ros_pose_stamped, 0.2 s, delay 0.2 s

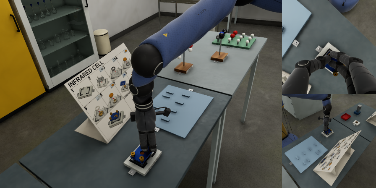R 804 233 58, -1 -1 -100, -50 87 0, 0, tips 0 -6 173, 15 12 177, -15 9 176. Camera 491 718 684, 46 -69 -57, -86 -49 -10
pose: {position: {x: 0.8044, y: 0.2330, z: 0.0582}, orientation: {x: 0.260, y: -0.966, z: 0.002, w: 0.005}}
gripper: {position: 0.0000}
thumb: {thumb_x: 0.0000, thumb_y: -0.0063, thumb_z: 0.1727}
index: {index_x: 0.0152, index_y: 0.0117, index_z: 0.1773}
middle: {middle_x: -0.0152, middle_y: 0.0089, middle_z: 0.1763}

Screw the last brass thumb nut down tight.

pose: {position: {x: 0.8063, y: 0.2345, z: 0.1017}, orientation: {x: 0.257, y: -0.966, z: -0.007, w: -0.026}}
gripper: {position: 0.1000}
thumb: {thumb_x: 0.0000, thumb_y: -0.0621, thumb_z: 0.1764}
index: {index_x: 0.0152, index_y: 0.0612, index_z: 0.1780}
middle: {middle_x: -0.0152, middle_y: 0.0610, middle_z: 0.1784}
